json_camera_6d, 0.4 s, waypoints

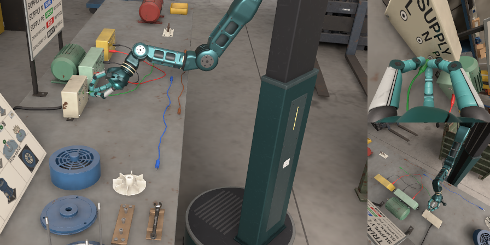R -362 -128 1723, -88 40 26, -21 -81 55, 10, tips 0 -17 151, 5 3 147, -15 9 151. Base. Camera 815, 5 -87 -49
{"arm": {"position": [-0.362, -0.128, 1.723], "rotation": [-0.424, -0.427, -0.798, -0.208, -0.812, 0.546], "gripper": 0.010, "thumb": [0.000, -0.017, 0.151], "index": [0.005, 0.003, 0.147], "middle": [-0.015, 0.009, 0.151]}, "base": [0.000, 0.000, 0.000]}

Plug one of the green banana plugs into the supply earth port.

{"arm": {"position": [-0.354, -0.119, 1.728], "rotation": [-0.183, -0.499, -0.847, -0.059, -0.855, 0.516], "gripper": 0.019, "thumb": [0.000, -0.019, 0.152], "index": [0.016, 0.009, 0.152], "middle": [-0.016, 0.010, 0.152]}, "base": [0.000, 0.000, 0.000]}
